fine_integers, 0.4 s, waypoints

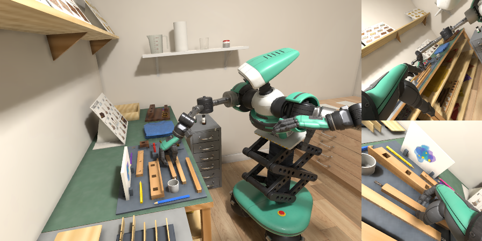R 748 24 788, 0 1 -100, 98 -21 0, 14, tips 15 31 124, 24 59 126, 6 60 125, -10 40 66, -21 40 59. L 373 363 950, 29 -40 -87, -50 71 -50, 96, tips 15 12 123, 21 -106 124, 4 -106 125, -13 -107 122, -28 -104 102. Base. Camera 1017 861 1315, -36 -87 -34, -91 41 -8
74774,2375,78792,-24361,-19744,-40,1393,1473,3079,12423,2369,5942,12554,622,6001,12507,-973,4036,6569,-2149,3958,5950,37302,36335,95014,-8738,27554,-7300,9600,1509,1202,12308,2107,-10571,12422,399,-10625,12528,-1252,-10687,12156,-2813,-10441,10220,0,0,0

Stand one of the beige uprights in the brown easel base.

74702,2343,79454,-24360,-19747,-45,57,1773,5779,11423,2169,4642,12054,522,4901,12007,-967,4027,6051,-2049,3958,5650,37304,36326,95050,-8738,27556,-7296,9600,1509,1201,12308,2107,-10569,12422,399,-10624,12529,-1252,-10687,12155,-2814,-10441,10220,0,0,0
